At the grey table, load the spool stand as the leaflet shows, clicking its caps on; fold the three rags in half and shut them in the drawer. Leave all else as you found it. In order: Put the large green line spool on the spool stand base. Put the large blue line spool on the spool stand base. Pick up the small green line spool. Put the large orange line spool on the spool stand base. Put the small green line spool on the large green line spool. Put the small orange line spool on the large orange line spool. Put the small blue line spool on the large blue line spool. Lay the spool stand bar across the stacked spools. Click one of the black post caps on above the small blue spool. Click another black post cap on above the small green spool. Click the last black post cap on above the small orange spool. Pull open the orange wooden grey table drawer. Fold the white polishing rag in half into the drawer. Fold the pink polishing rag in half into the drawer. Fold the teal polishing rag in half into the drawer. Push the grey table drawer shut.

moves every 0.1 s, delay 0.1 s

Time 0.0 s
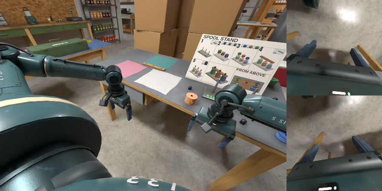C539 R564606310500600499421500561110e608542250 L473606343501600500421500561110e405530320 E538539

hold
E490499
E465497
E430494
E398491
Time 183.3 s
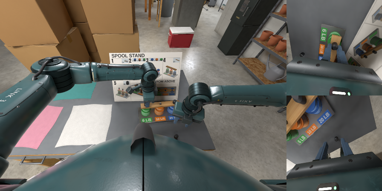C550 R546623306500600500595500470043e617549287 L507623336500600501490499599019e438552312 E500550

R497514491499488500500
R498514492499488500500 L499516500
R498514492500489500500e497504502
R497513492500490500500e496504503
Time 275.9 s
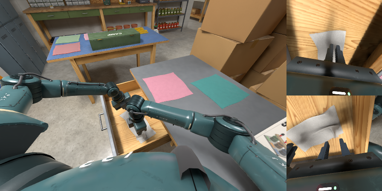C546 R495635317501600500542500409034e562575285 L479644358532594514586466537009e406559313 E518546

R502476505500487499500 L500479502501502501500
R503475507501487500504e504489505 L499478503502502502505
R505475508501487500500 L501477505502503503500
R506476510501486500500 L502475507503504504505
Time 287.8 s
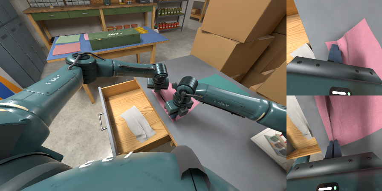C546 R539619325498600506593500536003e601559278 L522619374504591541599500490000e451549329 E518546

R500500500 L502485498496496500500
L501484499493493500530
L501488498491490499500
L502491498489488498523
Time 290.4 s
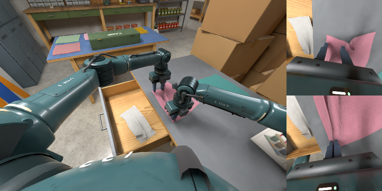C546 R539619325498600506593500536003e601559278 L524616373500600501593500536041e466551327 E518546

L500509500
L500509500
L501508500
hold
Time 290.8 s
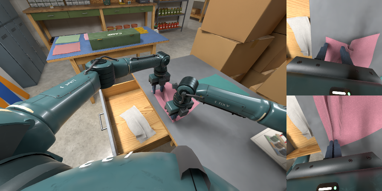C546 R539619325498600506593500536003e601559278 L524620373500600501593500536041e466553326 E518546

hold
hold
L500502500500500500495
hold
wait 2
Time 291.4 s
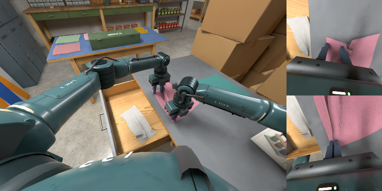C546 R539619325498600506593500536003e601559278 L524620374500600501593500536036e466553326 E518546

L499502500499500500494
hold
hold
hold
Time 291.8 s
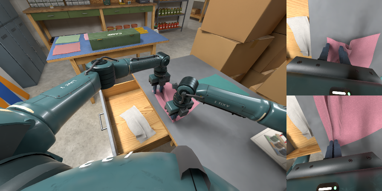C546 R539619325498600506593500536003e601559278 L524620374500600500593500536030e467553326 E518546

L499502500500500500495
hold
hold
hold
L500502500500499501494
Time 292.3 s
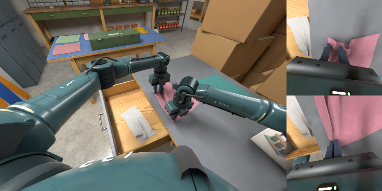C546 R539619325498600506593500536003e601559278 L524620374501600501593499536026e466553326 E518546

hold
hold
L499502500
L499502500500500500495
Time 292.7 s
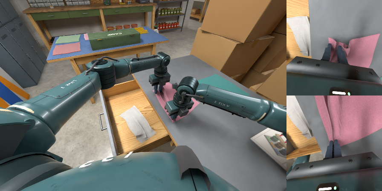C546 R539619325498600506593500536003e601559278 L524620374500600501593500536020e467553326 E518546

hold
hold
hold
L499502500499500500494
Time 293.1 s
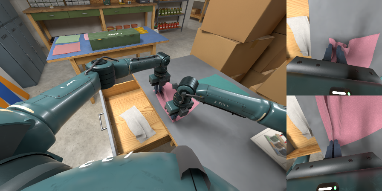C546 R539619325498600506593500536003e601559278 L524620374500600501593500536015e467553326 E518546

hold
hold
hold
L499502500500500500497
hold
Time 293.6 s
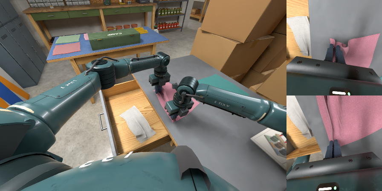C546 R539619325498600506593500536003e601559278 L524620374500600500593500536009e467553326 E518546

L499502500500500501504
hold
L499502500500500500495
hold
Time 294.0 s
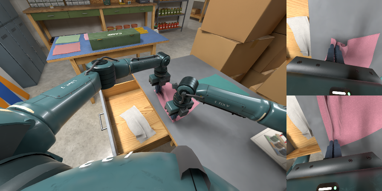C546 R539619325498600506593500536003e601559278 L524620374500600501593500536004e467553326 E518546

hold
hold
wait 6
R499492500 L497494499
R498483499 L496485499
